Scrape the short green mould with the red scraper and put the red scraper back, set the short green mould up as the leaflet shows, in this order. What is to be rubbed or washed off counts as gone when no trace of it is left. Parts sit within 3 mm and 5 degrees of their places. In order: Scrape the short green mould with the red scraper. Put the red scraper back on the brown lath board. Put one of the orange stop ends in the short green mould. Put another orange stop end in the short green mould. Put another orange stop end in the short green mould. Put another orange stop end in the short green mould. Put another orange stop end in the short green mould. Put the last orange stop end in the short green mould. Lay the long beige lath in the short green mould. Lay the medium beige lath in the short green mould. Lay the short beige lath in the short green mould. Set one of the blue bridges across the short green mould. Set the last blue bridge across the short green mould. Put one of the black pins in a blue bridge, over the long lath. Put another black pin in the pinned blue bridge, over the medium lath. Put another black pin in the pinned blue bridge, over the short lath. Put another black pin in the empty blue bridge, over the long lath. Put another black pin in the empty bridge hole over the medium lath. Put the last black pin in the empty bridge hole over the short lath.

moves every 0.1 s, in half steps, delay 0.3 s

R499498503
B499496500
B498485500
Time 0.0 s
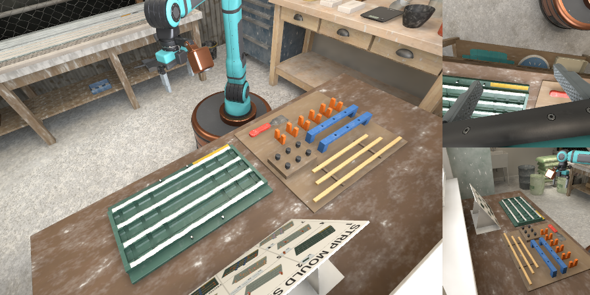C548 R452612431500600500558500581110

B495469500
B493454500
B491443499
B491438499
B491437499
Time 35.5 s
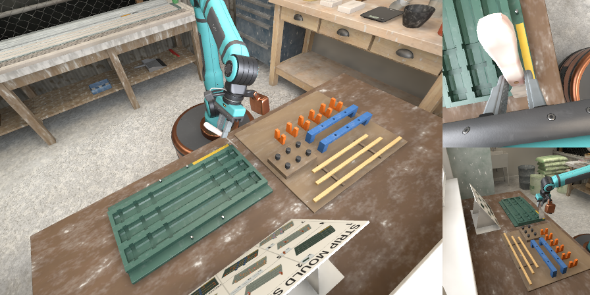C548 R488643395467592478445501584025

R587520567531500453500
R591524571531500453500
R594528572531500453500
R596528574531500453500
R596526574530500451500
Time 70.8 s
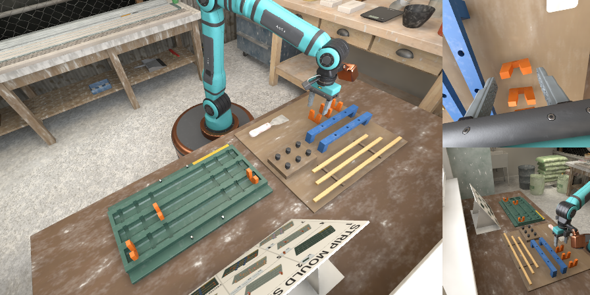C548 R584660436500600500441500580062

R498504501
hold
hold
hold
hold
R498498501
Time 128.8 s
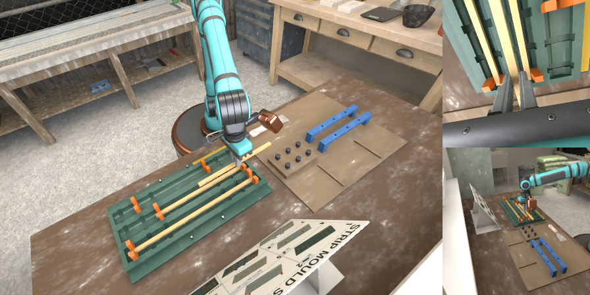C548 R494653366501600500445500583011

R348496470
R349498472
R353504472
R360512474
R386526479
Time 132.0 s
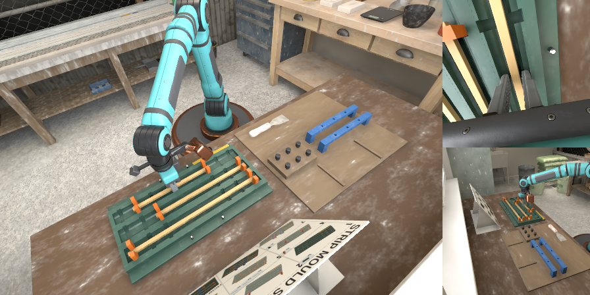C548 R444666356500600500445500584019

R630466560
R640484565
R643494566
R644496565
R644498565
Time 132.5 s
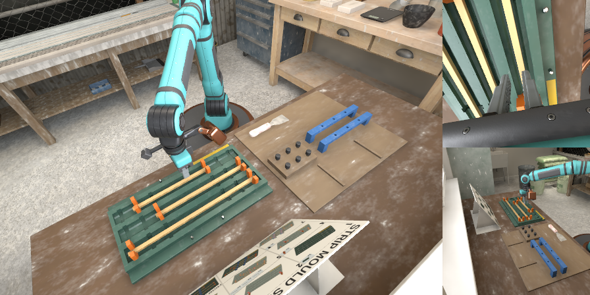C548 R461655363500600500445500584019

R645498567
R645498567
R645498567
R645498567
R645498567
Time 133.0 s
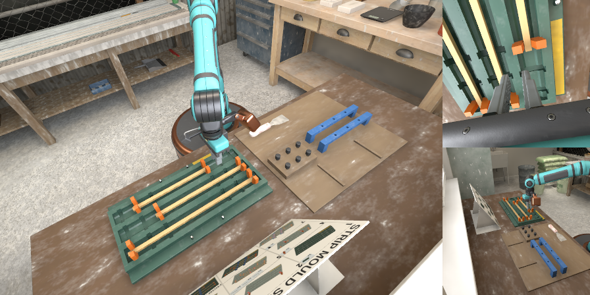C548 R488655375500600500445500584019

R645498567
R644498565
R644498565
R646498564499498498500
R647498566
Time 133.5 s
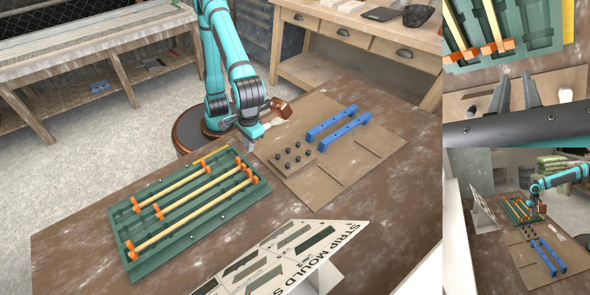C548 R516655388499600500445500584019

R647498566
R645498567
R645498567
R647498566
R647498566
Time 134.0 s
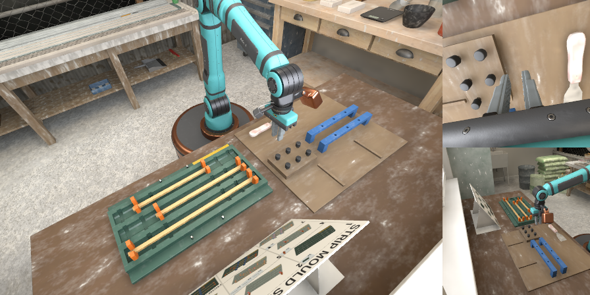C548 R540655399499600500445500583019

R646498564
R646498564
R644498565
R639498563
R626498557
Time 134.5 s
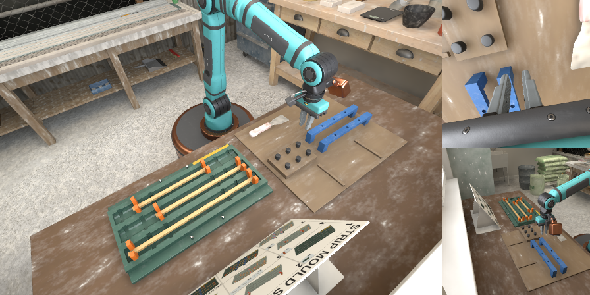C548 R568655411499600499445500583019

R605500546
R569498533
R537500517
hold
hold
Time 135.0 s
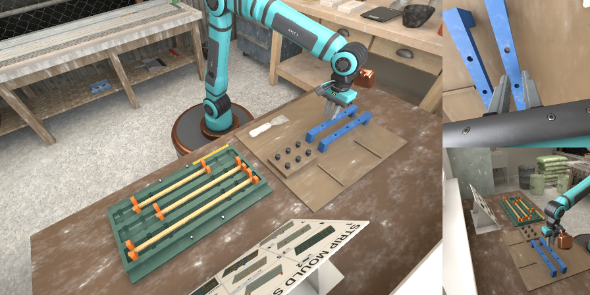C548 R595655423500600499445500583019

hold
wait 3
R497498499
hold
hold
hold
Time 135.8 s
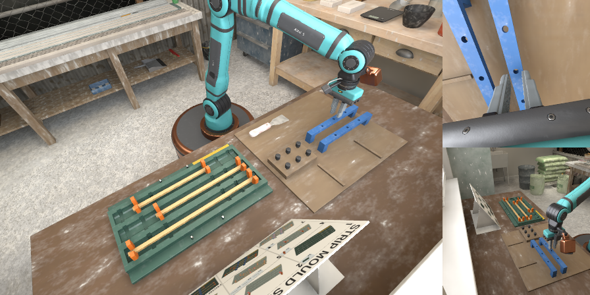C548 R598655424500600500444500583019

hold
R499496503500500500525
hold
hold
hold
R498506501
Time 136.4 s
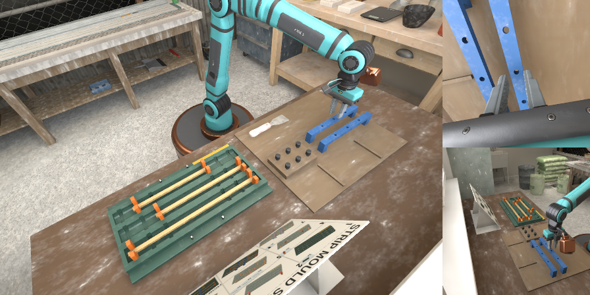C548 R598655424500600500444500583035

R498520501
R498532501
R498536501
R498536501
R498534501
R498528501
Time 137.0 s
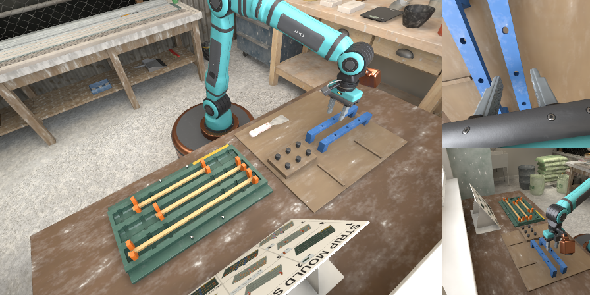C548 R598658424500600500444500583044

hold
R499508503
hold
hold
hold
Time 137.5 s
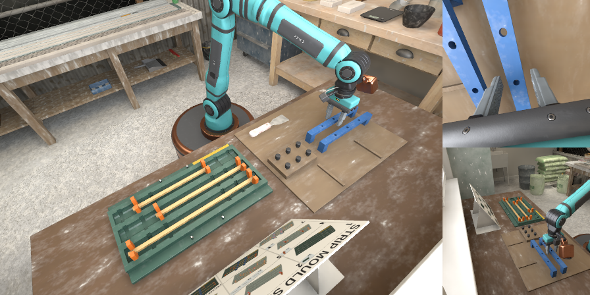C548 R598664424500600500444500583044

R500498500500502500460
R500498500500502500460
R500498500500500500460
R498498501500500500476
hold
hold
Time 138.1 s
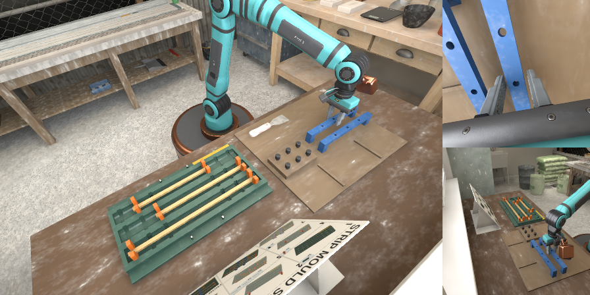C548 R598664424500600500445500583024

R499494503
R499480503
R498462501
R490430497
R477408490500502500500
R448404473500512500500
R420418457500524500500
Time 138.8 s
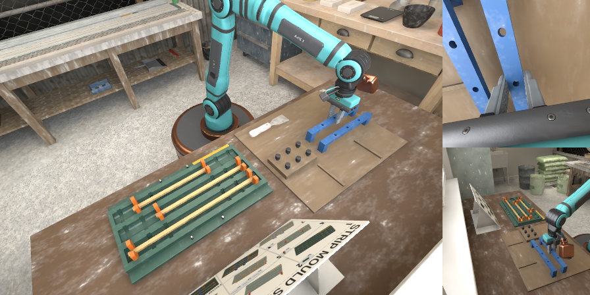C548 R598660424500600500445500583024

R395446441500534500500
R378470432500538500500
R370486429498540501500
R366492429498540501500
R366494429498540501500
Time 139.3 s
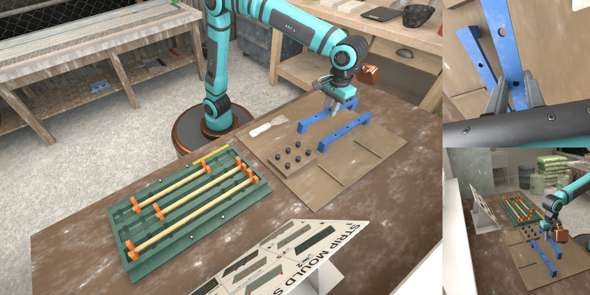C548 R586647417500600500455500589024

R365496427498538501500
R365498427498538501500
R365498427499538503500
R365496427501540502500
R365496427501540502500
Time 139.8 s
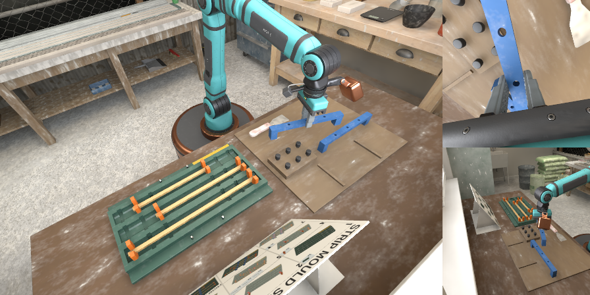C548 R559646402501600500483500598024

R365496427498540501500
R366496429498538501500
R366496429498538501500
R366498429499538503500
R365498427499540503500
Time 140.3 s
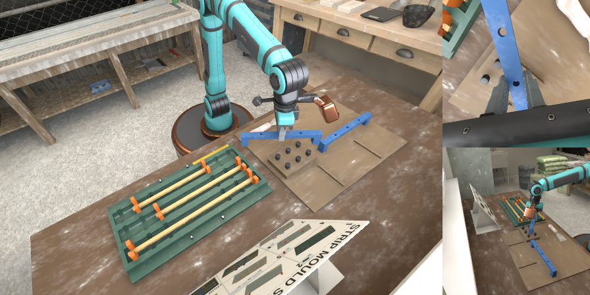C548 R536646389501600501506499600024

R365498427499540503500
R365496427498540501500
R366496429500538500500
R365496427500538500500
R365498427501538502500
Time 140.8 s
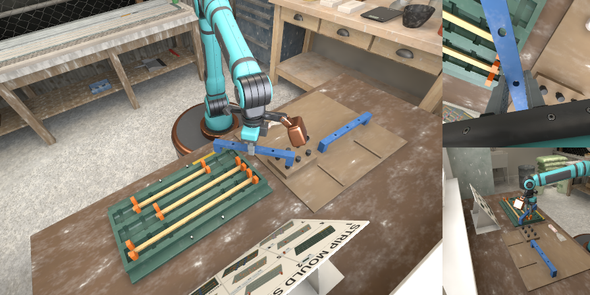C548 R508647373501600500535500594024

R365498427499540503500
R365498427499540503500
R365496427499540503500
R365498427498538501500
R365498427498538501500
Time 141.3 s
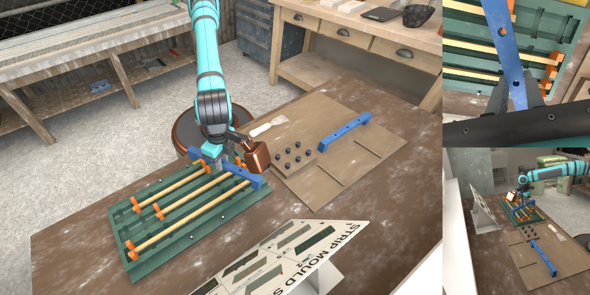C548 R483647359501600500558499582024

R368504428498540501500
R374516434499538503500
R387534439501536502500
R416550456
R445558470
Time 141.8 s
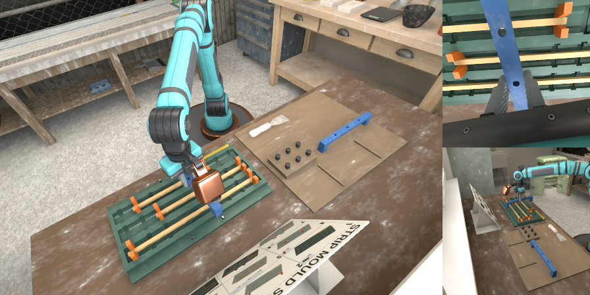C548 R460647346501600500575499566024

R473546485
R490526496498502501500
hold
hold
hold
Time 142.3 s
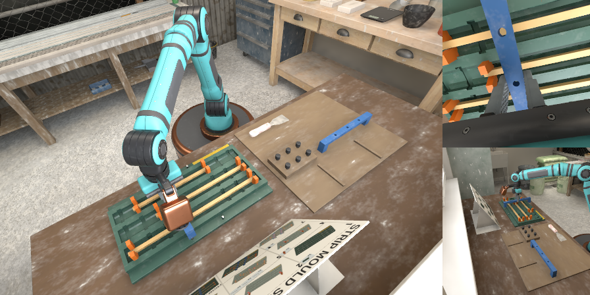C548 R447657338500600500583500556024

hold
R500498500
R500504500
R501512502
R501518502
R501522502
R501522502
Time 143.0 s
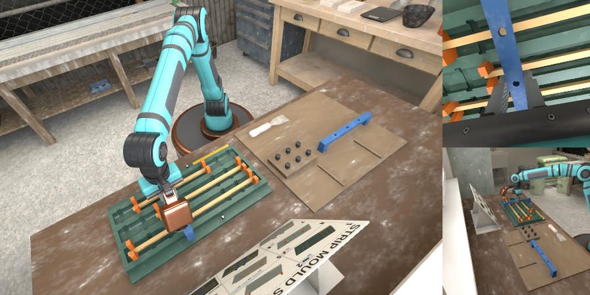C548 R446658338500600500584500555024

R499518503
hold
hold
hold
R499500503500500500516
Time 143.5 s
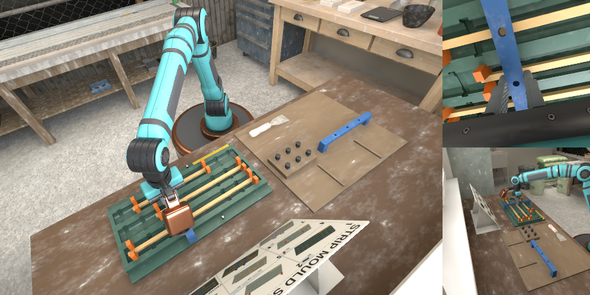C548 R447663338500600500584500555024

hold
hold
hold
R501488502
R501472502
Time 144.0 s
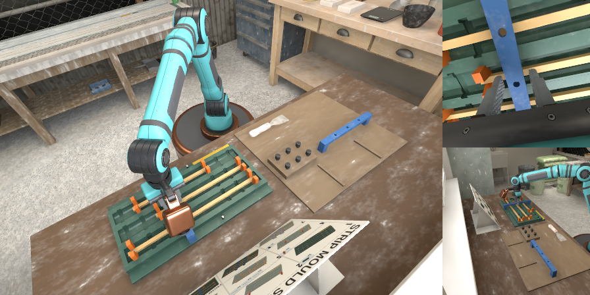C548 R447663338500600500584500555040

R512452508500498500500
R531436518500496500500
R562438531500486500500
R593452545500474500500
R617470555500464500500
R630486562500460500500
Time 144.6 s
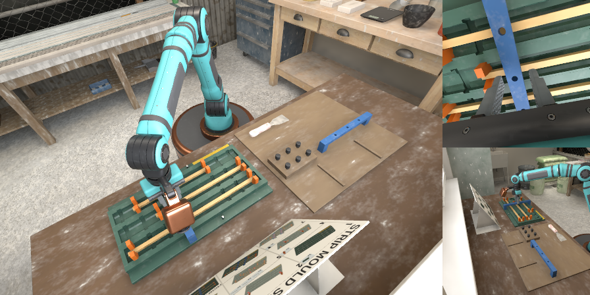C548 R448658338500600500583500556040

R636494564499460498500
R638498565499460498500
R639498567499460498500
R639500567500460500500
R639500567502462499500
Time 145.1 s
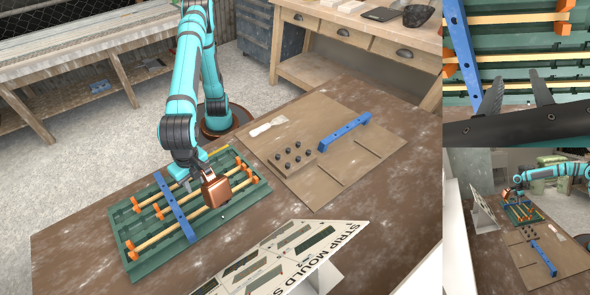C548 R471652349499600500568501573040

R639500567502462499500
R640500565501462497500
R640500565499462498500
R640500565499460498500
R641500567499460498500
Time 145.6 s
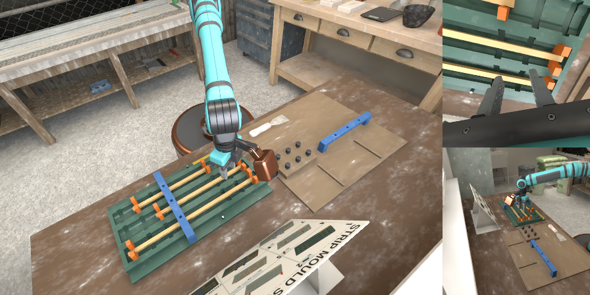C548 R498653361499600500547500588040

R639498567501460497500
R640498565501462497500
R640500565502462499500
R640500565500462500500
R641500567500460500500
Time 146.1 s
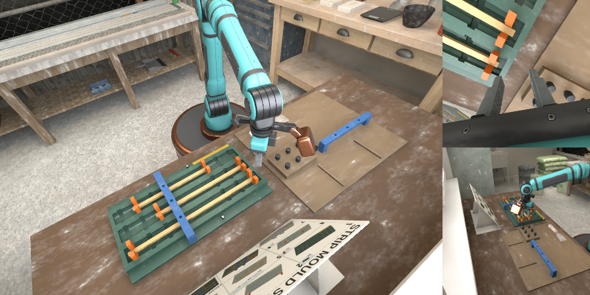C548 R522653372499600499524501597040

R641500567499460498500
R641500567501460497500
R640500565501462497500
R640500565501462497500
R640500565502462499500
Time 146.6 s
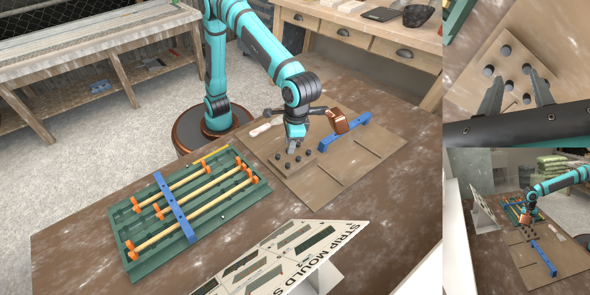C548 R551654386499600499496501600040

R640500565500460500500
R640500565500460500500
R640500565499460498500
R638500565501462497500
R630500560501464497500
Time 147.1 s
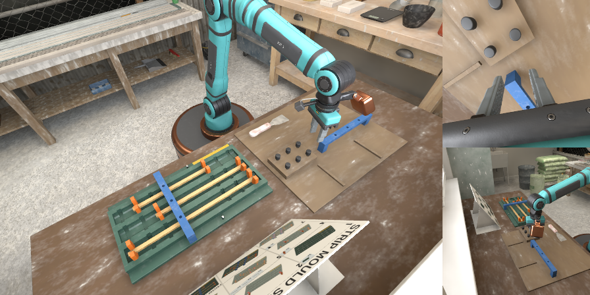C548 R578654398499600500471500596040

R611500552502470499500
R583500540502478499500
R550500523502486499500
hold
R506496504499498498500
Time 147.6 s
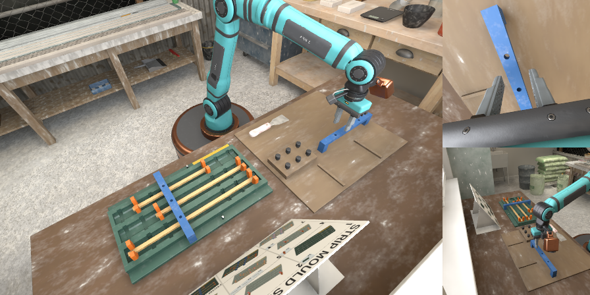C548 R602655409500600500449500586040

hold
hold
hold
R501512502500500500504
R501526502
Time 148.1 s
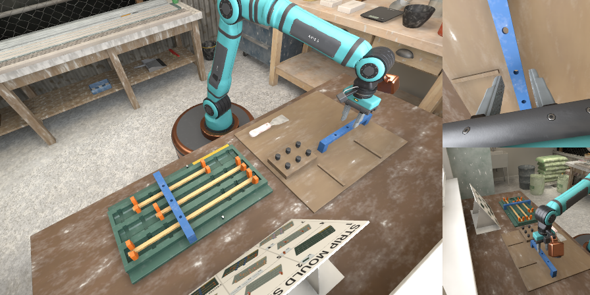C548 R607655411500600500445500584040

R501536502
R501538502
R499536503
R499532503
R498522501
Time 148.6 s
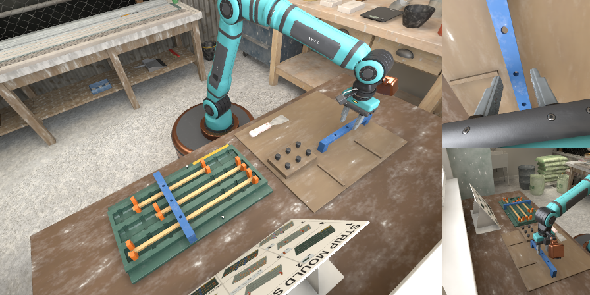C548 R607658411500600500445500584044

R498512501
hold
hold
hold
R499498503500500500460
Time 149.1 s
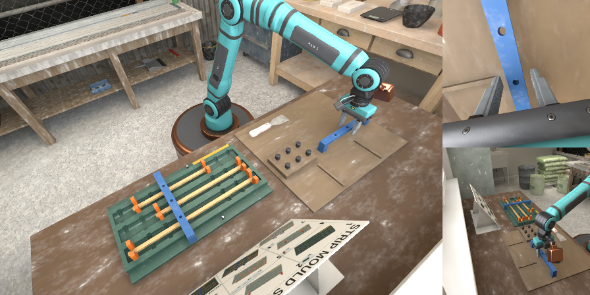C548 R607664411500600500445500584044

R499498503500500500460
R499498503500500500465
hold
hold
hold
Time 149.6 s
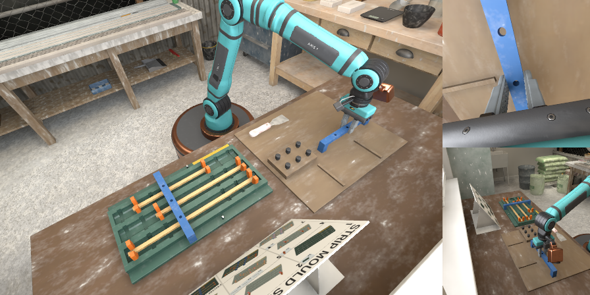C548 R607664411500600500445500584024

R500494500
R500480500
R498462501
R488430498
R475408493499502498500
R449408480500512500500
R420424467500526500500
R394450456500538500500
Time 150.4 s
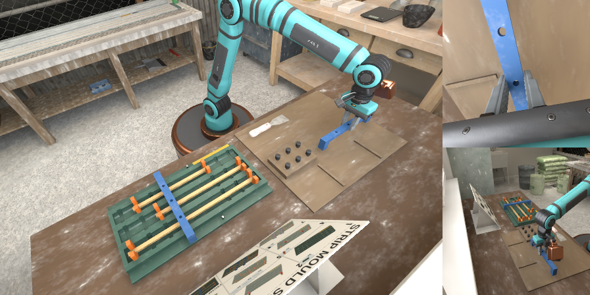C548 R606657411500600500445500584024

R377470450500544500500
R364484446500546500500
R359490444498546501500
R357494443498546501500
R359496442498546501500
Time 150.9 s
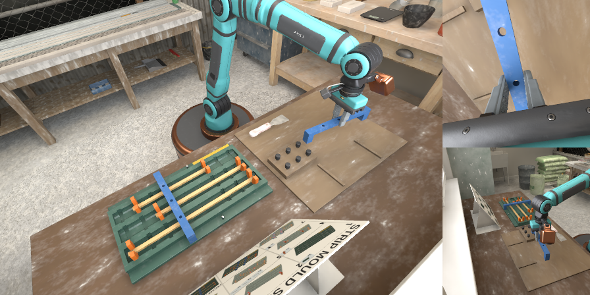C548 R587647403501600500465500594024

R357496443499546503500
R359496442501546502500
R357494443501546502500
R357494443500546500500
R357494443498546501500
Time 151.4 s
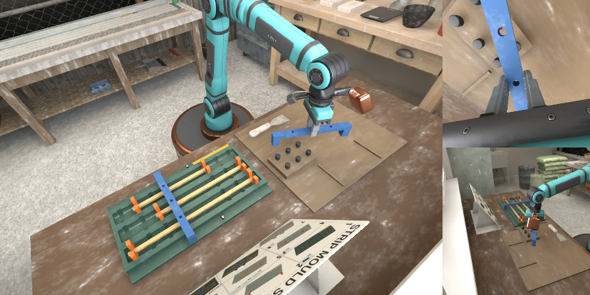C548 R560647391500600500495500600024

R359494442499546503500
R359496442499546503500
R359496442499546503500
R357496443499546503500
R357494445498544501500
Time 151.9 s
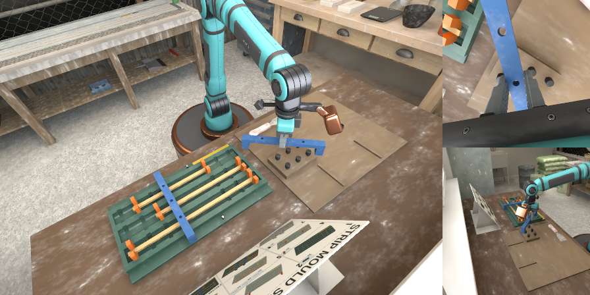C548 R534646380501600500526499597024

R357494445498544501500
R359494442500546500500
R359496442501546502500
R359496442501546502500
R359498442499546503500
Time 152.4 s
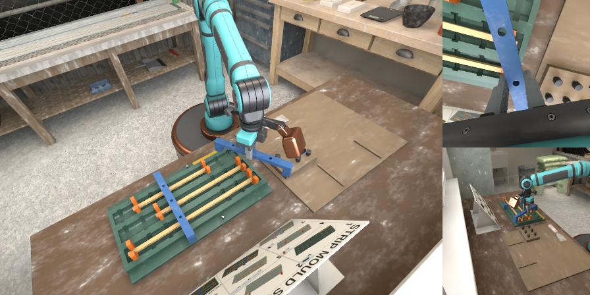C548 R507646369501600500554499584024

R362504445499546503500
R374516449499544503500
R390534456499536503500
R420552467498524501500
R449558480
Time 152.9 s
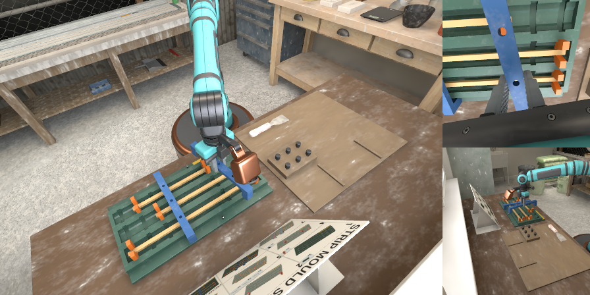C548 R483647359501600500575499566024

R475546491500506500500
R490526497
R496508501
hold
hold
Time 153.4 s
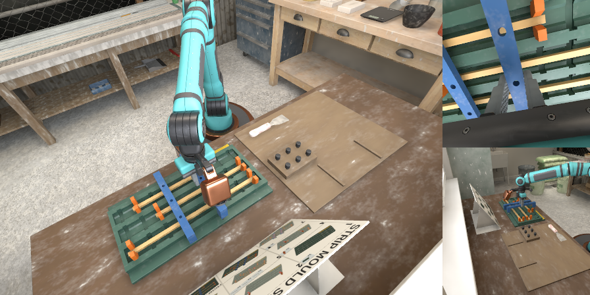C548 R470657353500600500583500555024

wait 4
R501494504
hold
hold
R500504504
R499516503498500501500
R499528503
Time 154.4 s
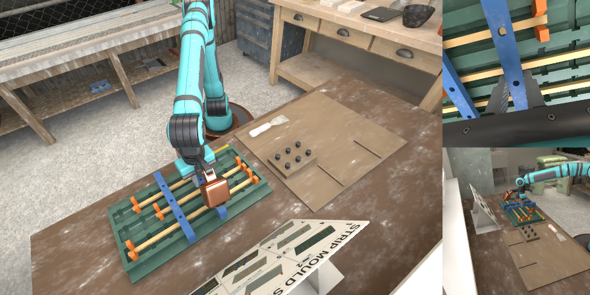C548 R470657353500600500584500555024

R501530502
R501522504
hold
hold
hold
